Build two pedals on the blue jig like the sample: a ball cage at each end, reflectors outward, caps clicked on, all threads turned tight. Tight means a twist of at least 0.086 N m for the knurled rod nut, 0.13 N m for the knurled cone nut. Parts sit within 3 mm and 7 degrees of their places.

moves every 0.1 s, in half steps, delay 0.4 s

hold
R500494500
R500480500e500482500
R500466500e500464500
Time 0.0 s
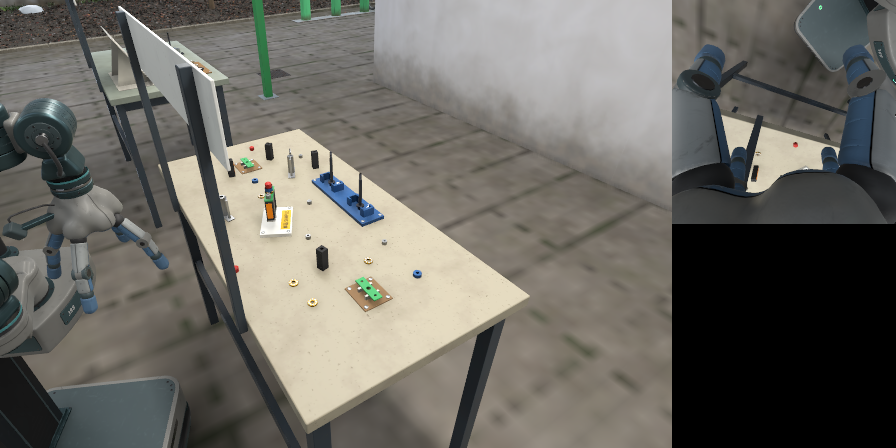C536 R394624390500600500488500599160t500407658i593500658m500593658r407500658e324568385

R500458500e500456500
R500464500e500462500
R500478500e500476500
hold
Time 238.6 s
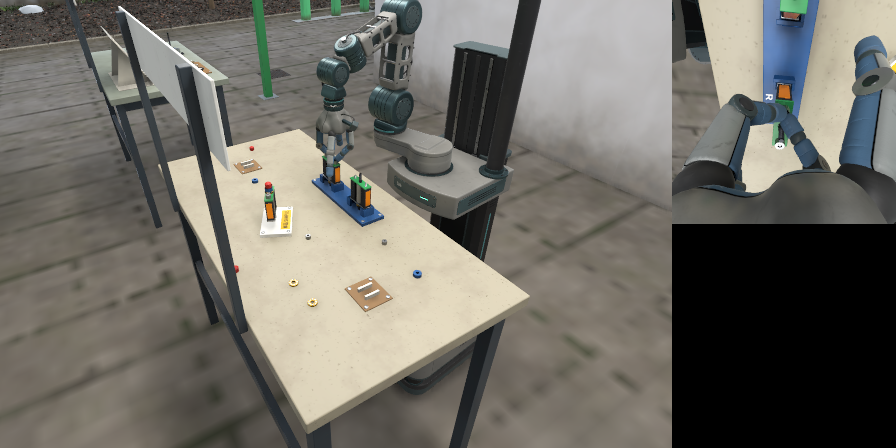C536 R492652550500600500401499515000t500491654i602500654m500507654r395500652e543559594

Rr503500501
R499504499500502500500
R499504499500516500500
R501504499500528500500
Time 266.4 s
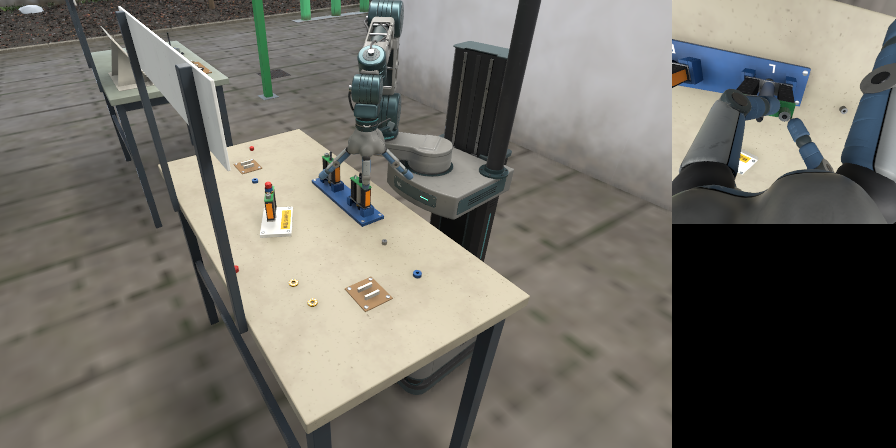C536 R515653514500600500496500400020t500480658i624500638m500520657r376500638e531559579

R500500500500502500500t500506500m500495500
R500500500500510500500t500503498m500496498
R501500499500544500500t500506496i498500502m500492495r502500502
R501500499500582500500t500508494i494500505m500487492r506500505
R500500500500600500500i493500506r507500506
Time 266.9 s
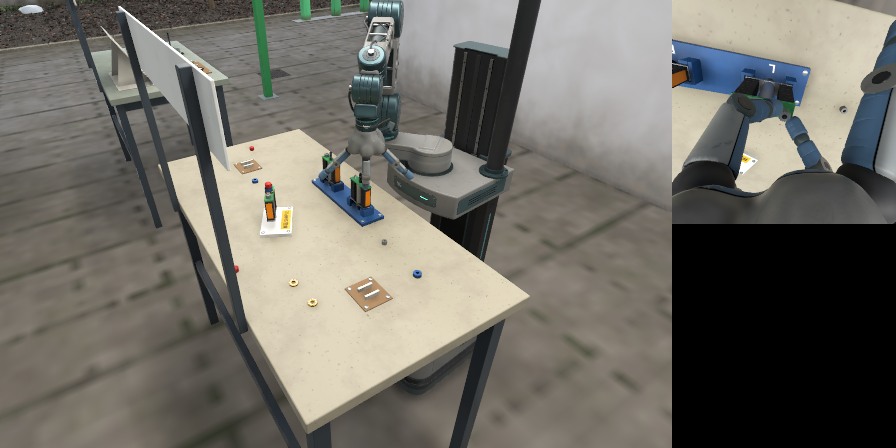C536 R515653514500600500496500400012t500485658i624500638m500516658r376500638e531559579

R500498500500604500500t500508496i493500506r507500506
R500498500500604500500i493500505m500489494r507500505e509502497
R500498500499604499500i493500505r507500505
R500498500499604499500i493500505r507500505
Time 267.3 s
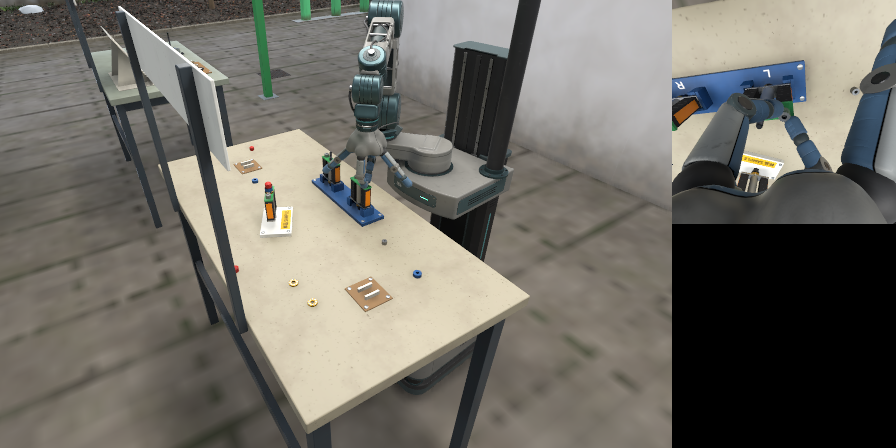C536 R515653514500600500447500415009t500486657i619500642m500515657r380500642e531559578

R499500496500604500500i493500505r507500505
R499500499500604500500i493500505r507500505
R500498500499596501500r506500504
R500498500500560500500i498500501r503500502
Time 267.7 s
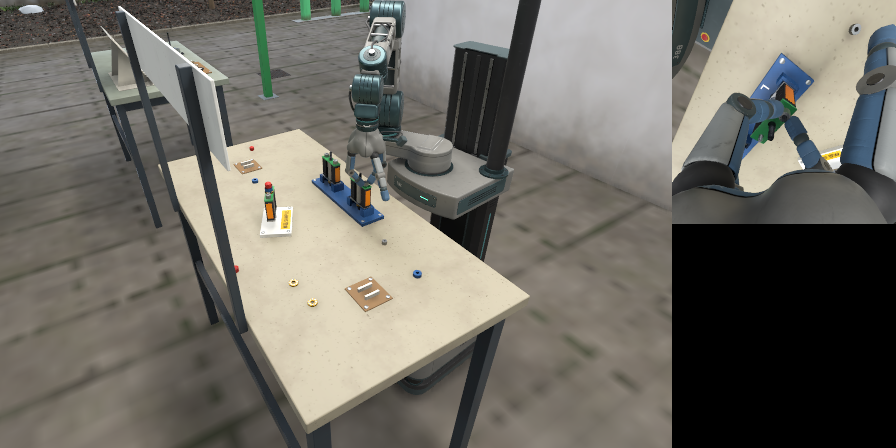C536 R515653514500600500403500476009t500486657i612500648m500515657r388500648e532559578

R500498500500522500500i502500499
hold
Ri500500499r499500499
Rt500506498i499500500m500491496
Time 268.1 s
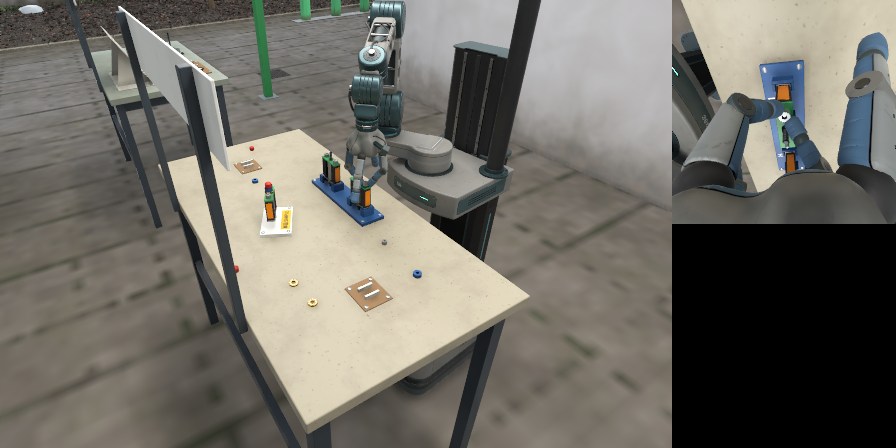C536 R515653514500600500408500540009t500486657i605500653m500515657r395500653e532559578

Rt500502499m500497499r499500500
R501500499500492500500t500499500m500501500r500500501
R500500500500456500500t500497500m500503500
R500500500500418500500t500496499m500504499
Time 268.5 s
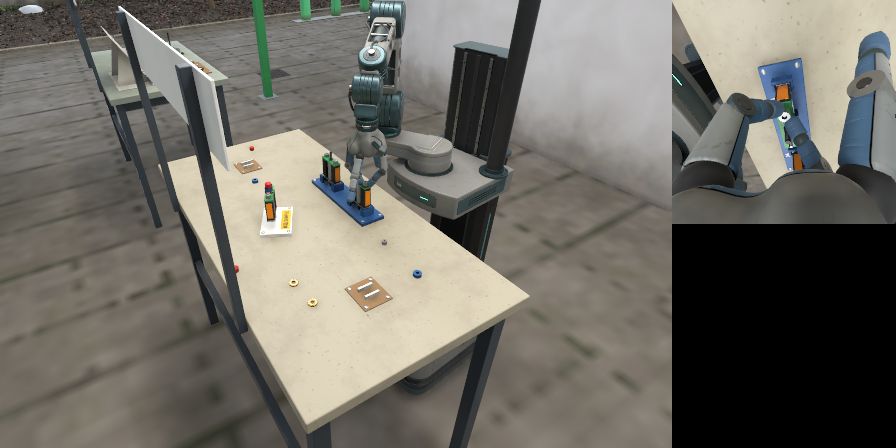C536 R515653514500600500409500541009t500486657i607500652m500515657r395500652e532559578

R500500500500398500500
R500500500500396500500t500498500m500501500
R500500500500396500500t500498500i508500495m500501500r494500496
R500500500500396500500i513500491r487500491
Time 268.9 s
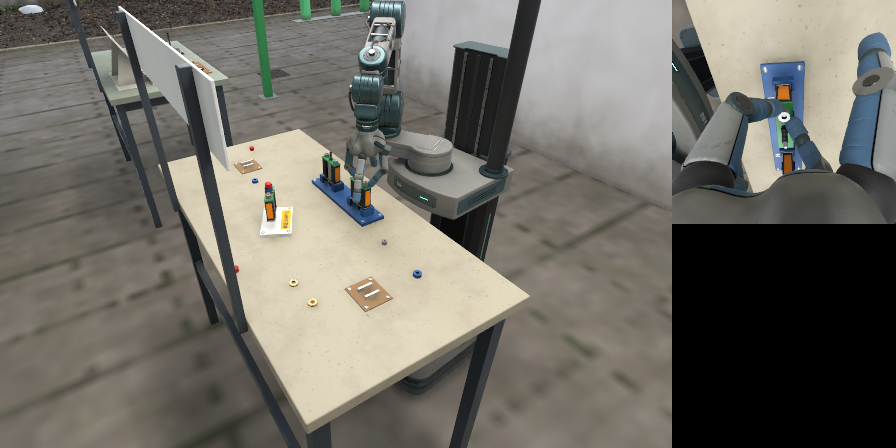C536 R515653514500600500402500520014t500484658i606500652m500517657r394500653e532559578

R500500500500396500500t500499500i514500490r489500492
R500500500501396501500i511500491
R500500500501396501500i507500494m500500501r494500495
R500500500500402500500r492500493
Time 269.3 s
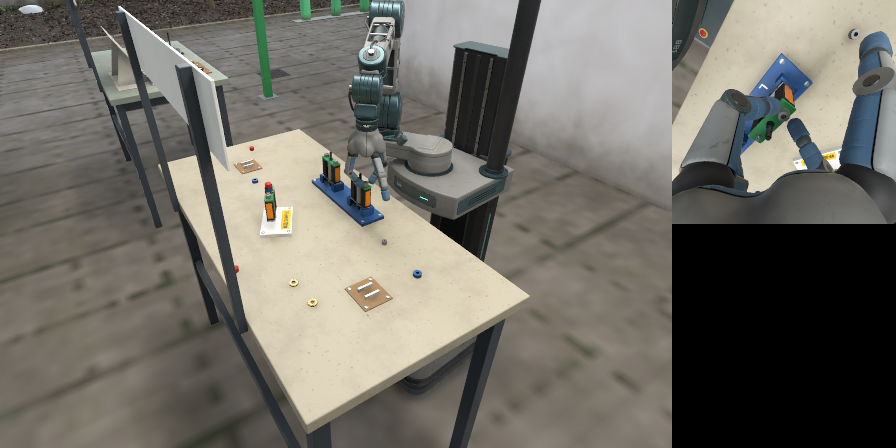C536 R515653514500600499416500445019t500481657i609500650m500519657r393500651e531559579

R500500500500440500500i502500498
R500500500500478500500
Ri501500499
hold
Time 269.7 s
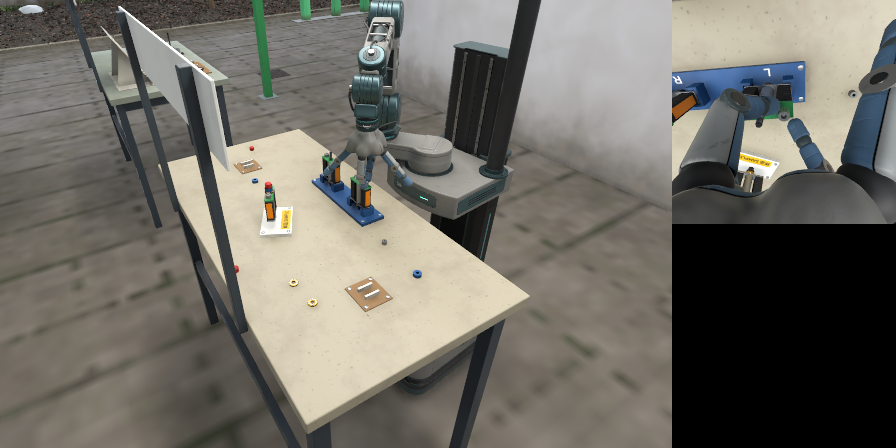C536 R515653514500600500478500402020t500480657i622500640m500520657r382500643e531559578

Rt500504501m500494500
hold
R500500500500502500500t500505500m500494499
Rt500506500m500494500
R500500500500510500500t500502499m500497499
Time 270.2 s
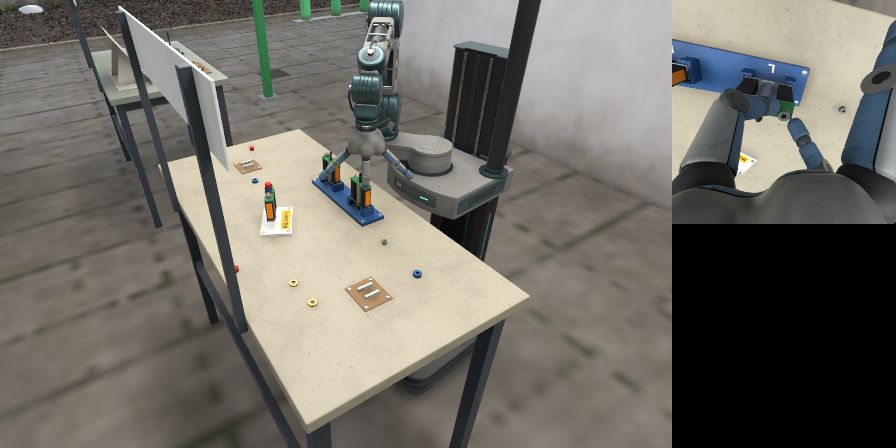C536 R515653514500600500497500400020t500480657i624500639m500520658r376500638e531559579

R500500500500544500500t500504497i499500501m500493496r502500501
R500500500500582500500t500507496i496500504m500488493r506500505
R500500500500600500500t500509495i493500506m500486492r507500506
R500498500500604500500t500508496i493500506m500488493r507500505
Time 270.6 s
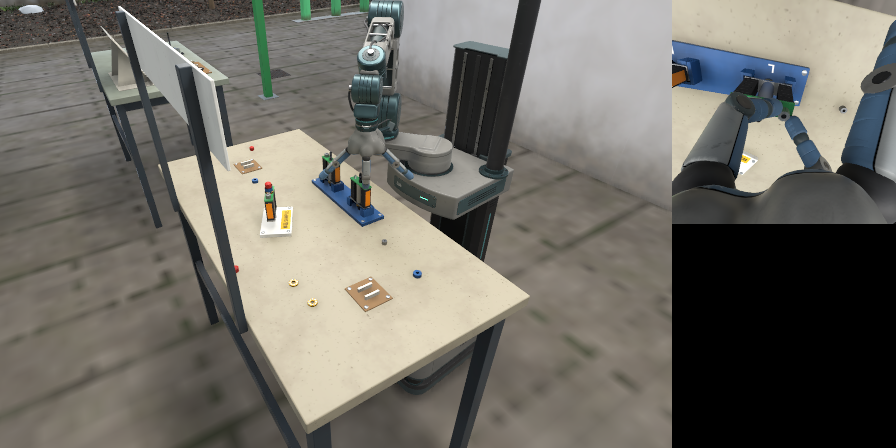C536 R515653514500600500496500400011t500484658i624500638m500515658r376500638e531559578

R500498500500604500500i493500506r507500505
R500498500500604500500i493500505r507500505e509500497
R500498500500604500500i493500505r507500505
R501498501499604499500m500488494r507500505
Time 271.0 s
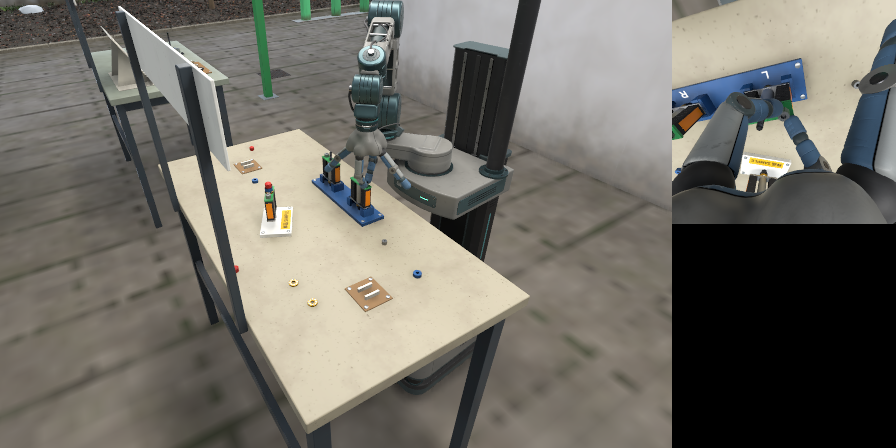C536 R515653514500600500448500415009t500485657i621500641m500514657r381500642e531559579

R500500497499604499500i493500504r507500504
R500500500500596500500i494500504r507500504
R501498501500560500500i494500503r508500504
R500498500500522500500i495500503m500487493
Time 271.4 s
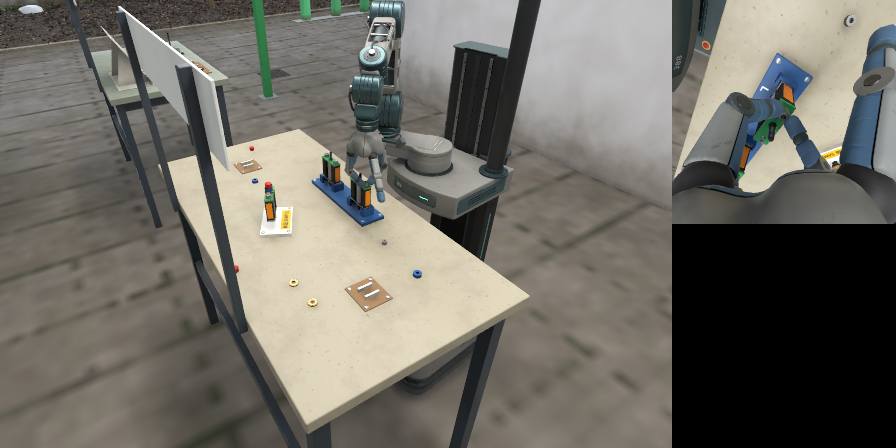C536 R515653514499600500403500476009t500485657i612500648m500514657r389500648e532559578

Rr506500503
Ri496500502
hold
hold
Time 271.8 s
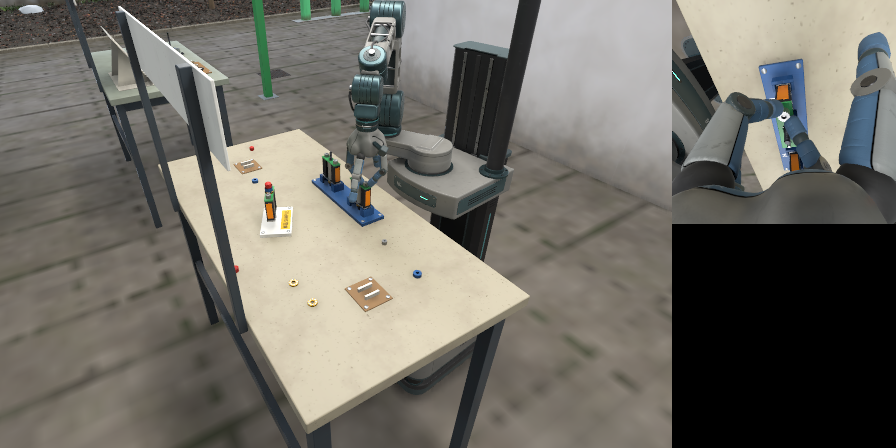C536 R515653514500600500408500540009t500486657i606500652m500514657r397500653e532559578

Rt500504498i501500500m500493497
R501498499500492500500t500501500i502500499m500501500r499500500
R501498499500456500500t500498500m500502500
R500500500500418500500t500496500m500504500
R499500501500400500500t500496499
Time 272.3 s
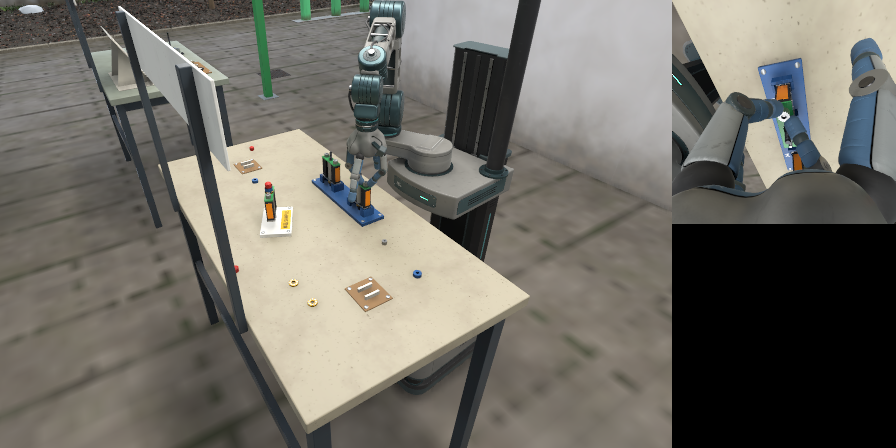C536 R515653514500600500409500541009t500486657i600500655m500514657r402500655e532559578

R499500501500396500500t500497500
R500500500500396500500i509500494m500502499r490500494
R500500500500396500500i514500491m500502500r485500491
R500500500500396500500i514500490m500501500r485500491
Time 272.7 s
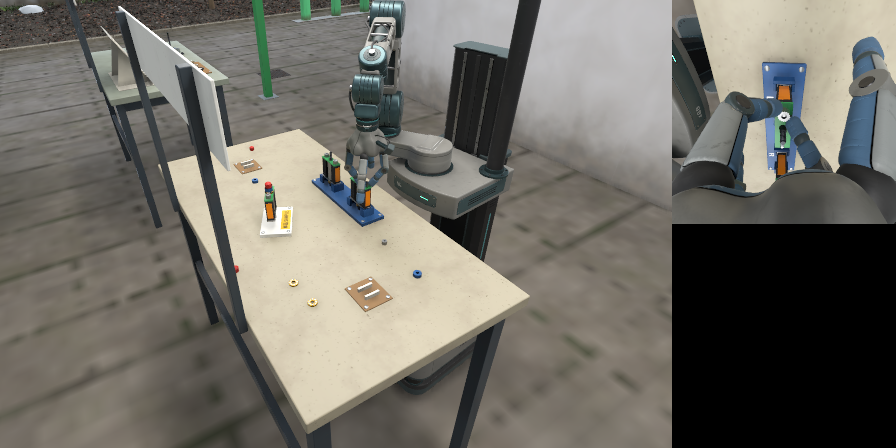C536 R515653514500600500401500510014t500484657i602500654m500517658r401500655e532559578

R500500500500396500500i513500491r486500490
R500500500501396501500i510500492r488500491
R500500500501402501500i507500494
R500500500500438500500r494500495
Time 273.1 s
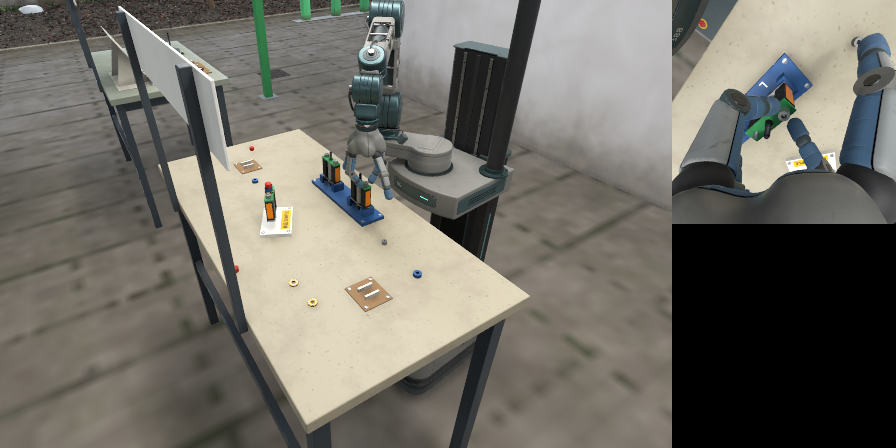C536 R515653514500600499422500438020t500481657i608500650m500519657r394500651e531559579

Ri502500498
hold
hold
R501500499t500504500m500495500
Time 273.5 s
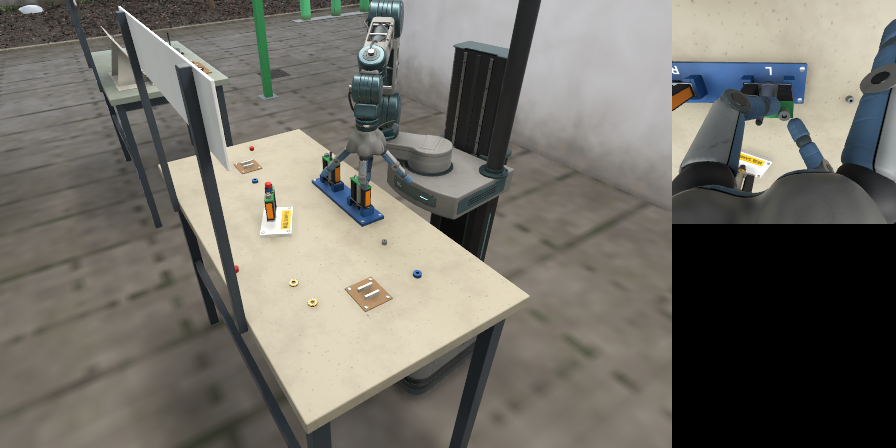C536 R515653514500600500487500401020t500481657i622500640m500520658r379500641e531559579

hold
Rt500505500m500494500
R500500500500510500500t500505500m500494500
R500500500500546500500t500499500m500497500
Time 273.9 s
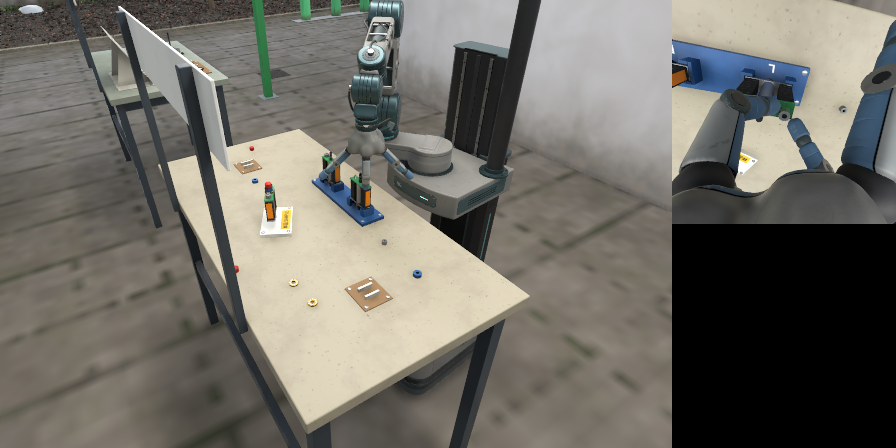C536 R515653514500600500496500400020t500481657i624500638m500520658r376500638e531559579

R500500500500582500500t500503498m500495497
R500500500500600500500t500506496i497500503m500490494r503500503
R500500500500604500500t500509495i493500506m500487492r507500506
R500500500500604500500t500508496i493500506m500488493r507500506
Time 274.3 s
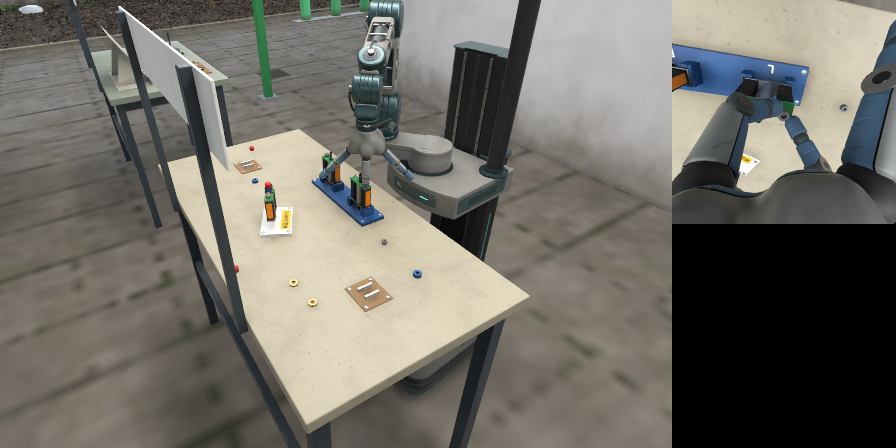C536 R515653514500600500489500401011t500485658i624500638m500515659r376500638e531559579

R500500500500604500500i493500506r507500506e509502497
R500498500500604500500i493500505r507500505
R501498501499604499500i493500505r507500505
R499500499499602499500i493500505r507500505
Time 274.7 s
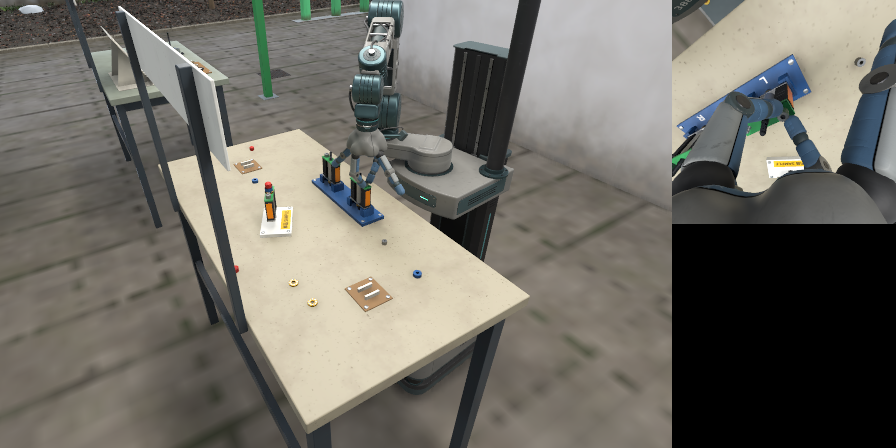C536 R515653514500600500425500434010t500485657i620500642m500514657r380500642e531559578

R500498500500596500500i493500505r507500505
R501498501500560500500i493500505r507500504
R500500500500522500500i496500502r503500502
Ri501500500
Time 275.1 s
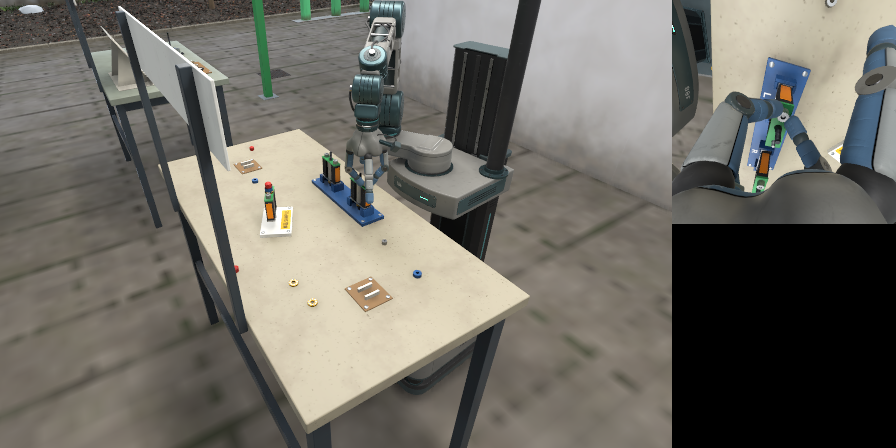C536 R515653514500600500400500505010t500485657i612500648m500514657r388500648e532559578

Ri504500498r502500501
Rt500505498i502500498m500491496r502500501
Rt500502499i499500500m500497498r501500500
R501498499500492500500t500499500i498500502m500501500r499500499
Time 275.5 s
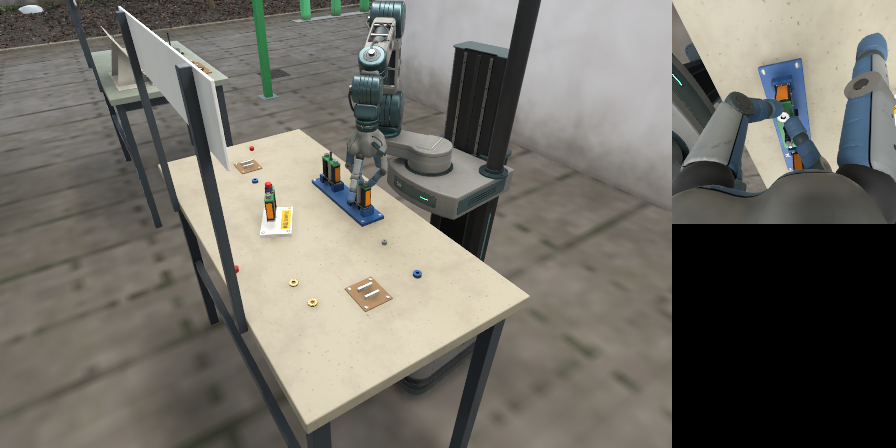C536 R515653514500600500409500541010t500485657i606500652m500514657r394500652e532559578

R501498499499456499500t500497500i497500502m500503500
R500500500499418499500t500496500i497500502m500503500
R499500501500400500500t500497500i499500500
R500500500500396500500t500499500i503500498m500502500r497500499
R500500500500394500500t500499500i511500492m500502500r490500494
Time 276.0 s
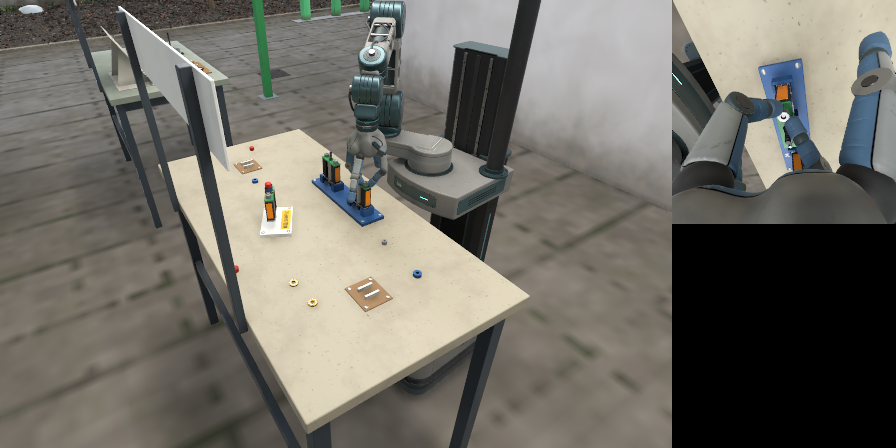C536 R515653514500600500406500535012t500484657i607500652m500516658r395500652e532559578

R500500500500396500500i514500490r486500490
R500500500500396500500i513500490r487500490
R500500500500396500500i510500492r490500492
R500500500499396501500i507500494
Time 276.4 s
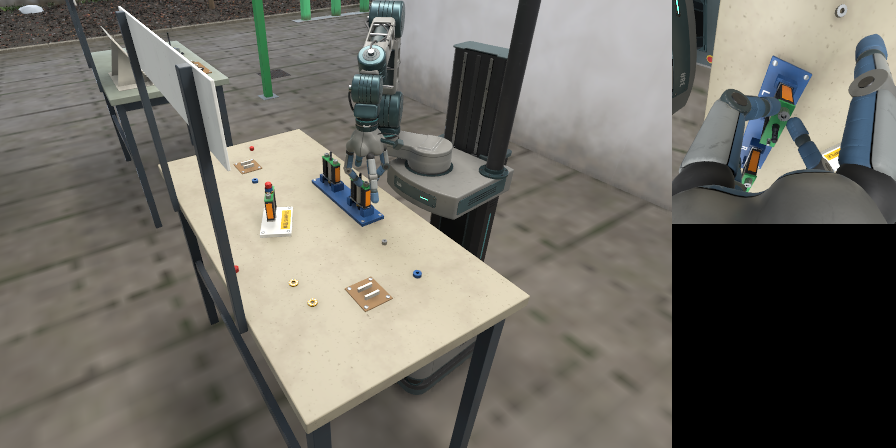C536 R515653514500600500404500472018t500481657i605500652m500518658r394500652e531559578

R500500500500404503500r496500496
R500500500501440501500
R500500500500478500500
R500500500500496500500
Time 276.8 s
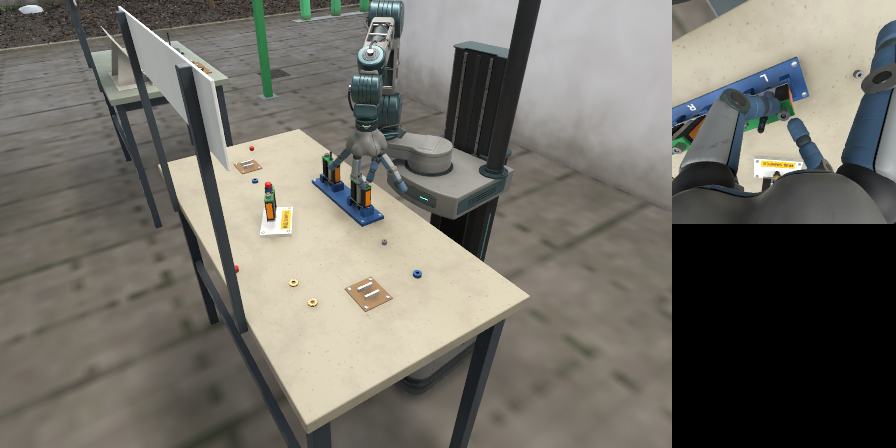C536 R515653514501600500452500412020t500480657i619500642m500520658r380500642e531559578

hold
Rt500504501m500495500
R500500500500502500500
Rt500504500m500495500
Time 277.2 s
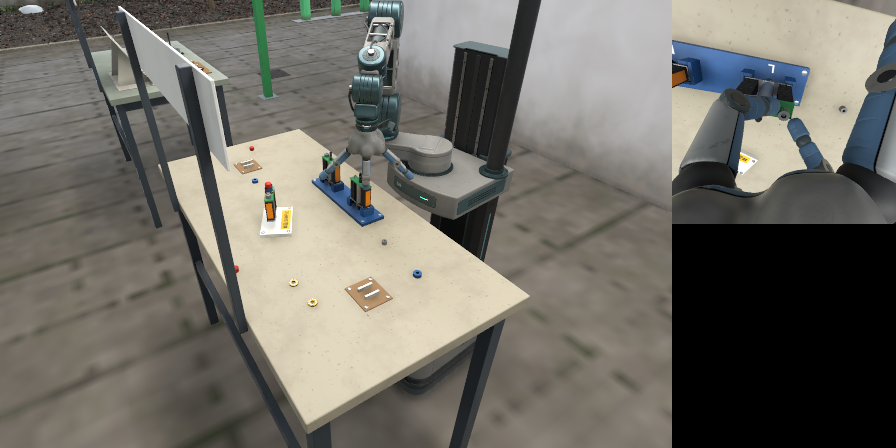C536 R515653514500600499497499400020t500480657i623500639m500520658r376500638e531559579

R500500500500502500500t500506500m500494500
R500500500500508500500t500502499m500498499
R500500500500544500500t500504498i499500501m500494497r501500501
R500500500500582500500t500506496i494500505m500489494r504500503
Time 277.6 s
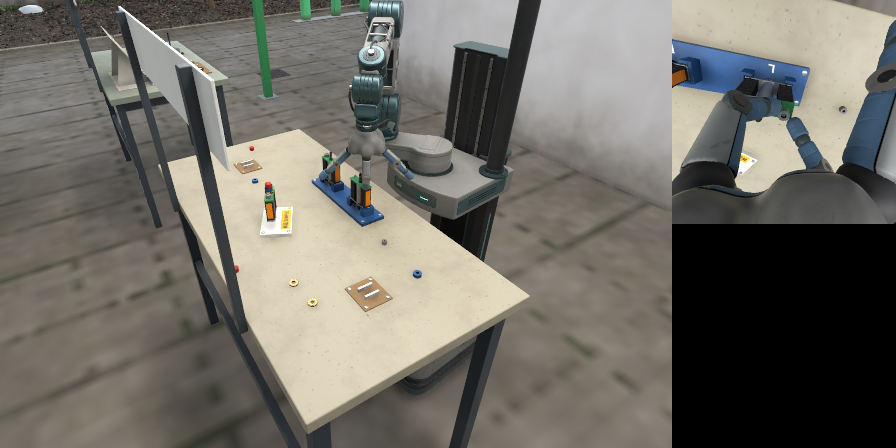C536 R515653514500600500496500400015t500483658i623500639m500517658r376500638e531559578

R500500500500600500500t500508495m500487492r507500506
R500500500500604500500t500508496i493500505m500487493
R500498500500604500500i493500505r507500505
R500498500500604500500i493500505r507500505e509500497
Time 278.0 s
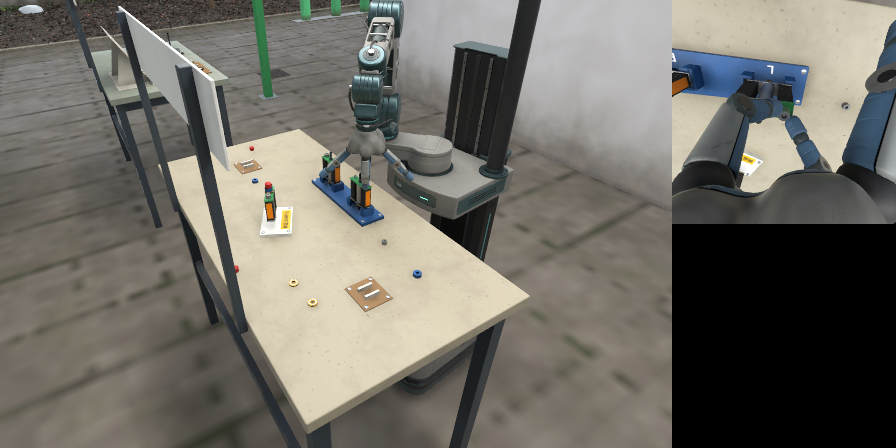C536 R515653514500600500482500402011t500485658i623500639m500515658r376500638e531559579

R500498500499604499500i493500505r507500505
R501498501499604499500i493500505r507500505
R500500497500604500500i493500505r507500505
R500500497500598500500i493500504r507500504
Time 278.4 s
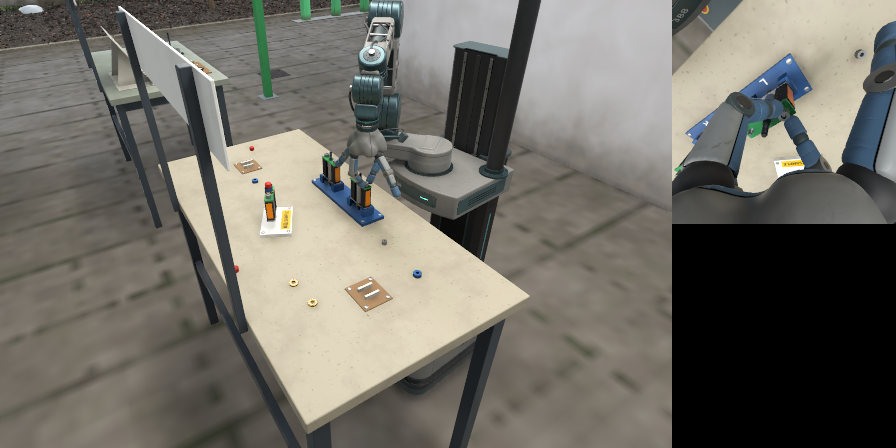C536 R515653514500600500419500441009t500485657i616500644m500514657r383500644e531559578

R500498500500560500500i492500504r507500504
R500498500500522500500i493500504
Ri494500503r506500503
hold
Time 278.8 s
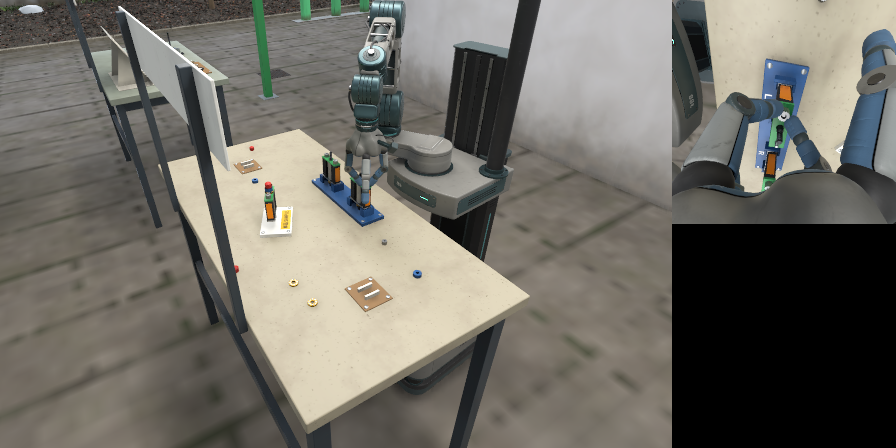C536 R515653514500600500401500515009t500486657i608500650m500514657r391500650e532559578

hold
Rr503500501
Rt500504498m500494497r501500500
R500498500500498500500t500499500i501500500m500501500r499500499
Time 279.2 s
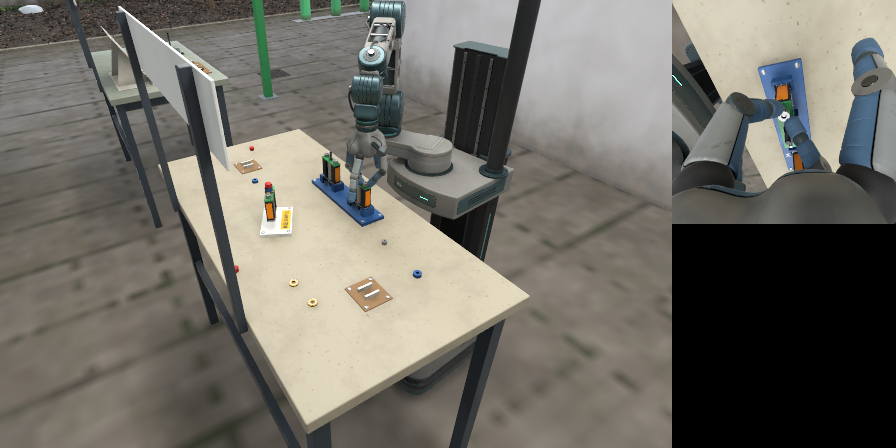C536 R515653514500600500409500542009t500486657i600500655m500514657r398500654e532559578

R500498500500474500500t500498500m500502500r498500499
R500500500500434500500t500496500m500504500
R500500500500406500500t500496500
R500500500500398500500t500498500
R500500500500396500500t500499500i511500493m500502500r490500495
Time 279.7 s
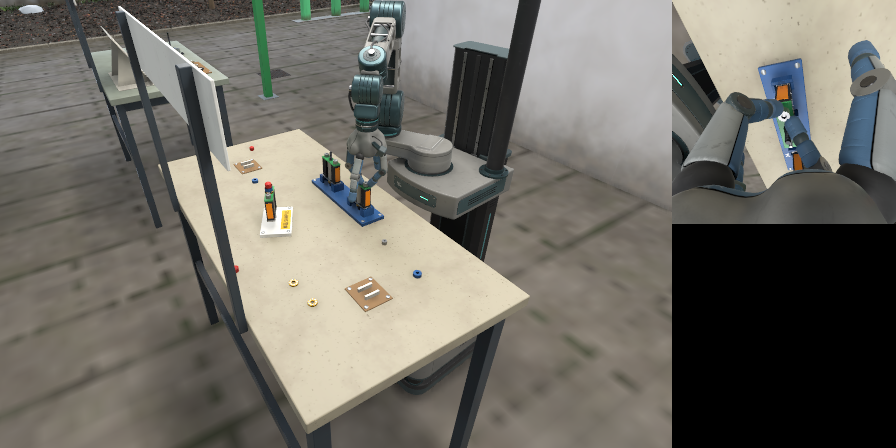C536 R515653514500600500409500541011t500485657i598500655m500515658r402500655e532559578

R500500500500396500500t500499500i518500489r483500490
R500500500500396500500i518500488r483500489
R500500500500396500500i514500490r487500490
R500500500500396500500i509500492r490500492
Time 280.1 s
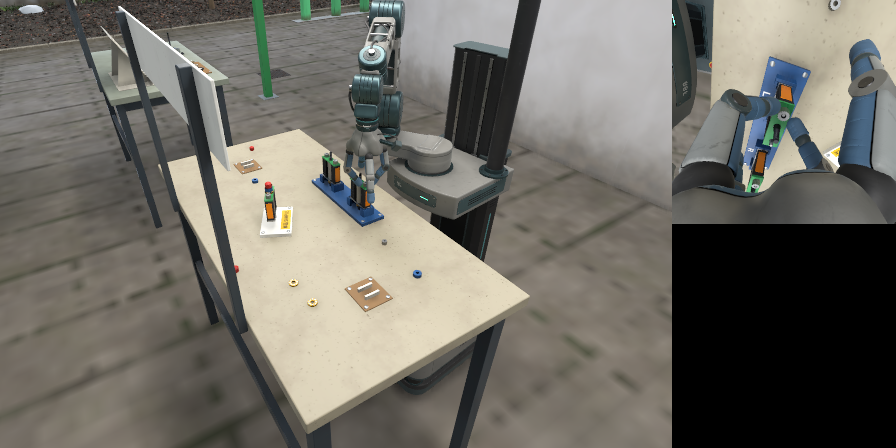C536 R515653514500600500402500481018t500481657i599500655m500519658r400500654e531559578

R500500500500396500500i506500494r493500494
R500500500501420501500i504500496
R500500500501460501500
Ri501500500
